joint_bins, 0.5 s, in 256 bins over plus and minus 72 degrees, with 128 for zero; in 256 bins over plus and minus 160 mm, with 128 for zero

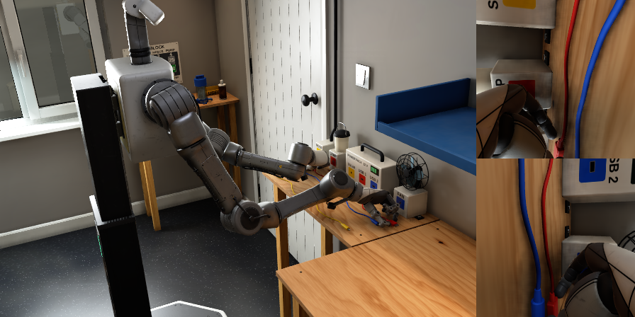R joints 18 13 -11 76 -29 -47 -7, 718 -391 6, 29 -71 -64, 93 36 2, 13, tips 16 30 122, 18 71 123, 7 47 80, -11 43 72. L joints 36 -1 -43 55 -36 -78 32, 717 117 6, 12 76 -64, -99 14 -2, 13, tips 16 -30 122, 18 -72 124, 7 -47 80, -11 -43 71. Torso joints 784. Camera -212 -1528 845, 32 87 -38, 93 -37 -7

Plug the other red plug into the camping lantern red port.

128 128 128 127 128 129 128 0 128 131 128 128 125 128 128 128 128 128 128 128 128 128 128 127 128 129 128 0 129 124 128 129 131 128 128 128 128 128 128 128 128
